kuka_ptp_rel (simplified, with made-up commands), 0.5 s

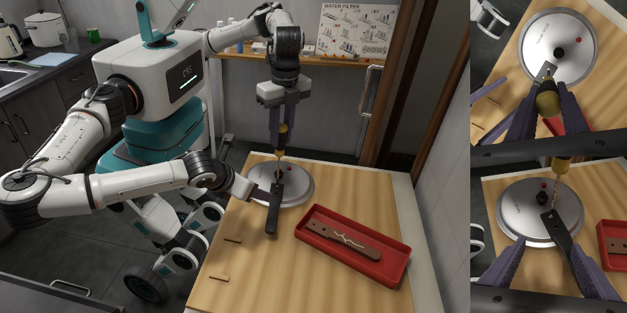R joints 83 77 -90 124 -72 45 -34, 418 -164 109, 24 66 -71, 94 -34 0, 71. L joints 113 -2 -95 68 -66 93 29, 454 -66 220, 0 0 -100, 66 75 0, 29. Torso joints 204. Base. Camera 619 -764 686, -32 74 -59, 93 38 -3

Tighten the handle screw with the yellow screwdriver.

L: PTP_REL {A1 1.68, A2 -0.17, A3 -2.48, A4 0.00, A5 2.65, A6 -1.65, A7 28.36}
L: GRIP(0.3)
